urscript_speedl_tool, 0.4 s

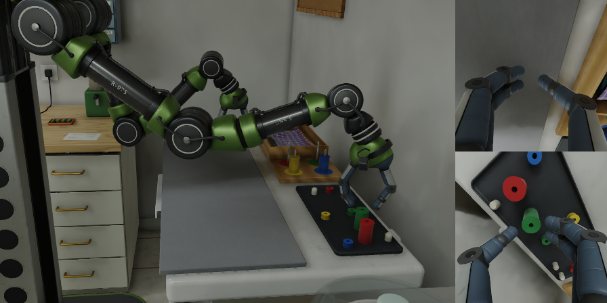R 318 438 912, -1 100 0, -92 -1 40, 38, tips 0 -28 145, 12 27 146, -12 27 147. L 26 433 1379, 0 100 0, 99 0 13, 19, tips 0 18 145, 12 -17 146, -12 -17 146. Base. Camera 513, 1 34 94, 100 -2 0

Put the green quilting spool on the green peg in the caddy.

speedl(in_tool([0.000, -0.001, 0.040, 0.00, 0.00, 0.00]), a=5) # right
rq_move(178) # right
set_thumb([0.000, 0.000, 0.000]) # right
set_index([0.000, 0.000, 0.000]) # right
set_middle([0.000, 0.000, 0.000]) # right
speedl(in_tool([0.000, 0.000, 0.000, 0.00, 0.00, 0.00]), a=5) # left
rq_move(216) # left
set_thumb([0.000, 0.000, 0.000]) # left
set_index([0.000, 0.000, 0.000]) # left
set_middle([0.000, 0.000, 0.000]) # left
set_base([0.000, 0.000, 0.000])
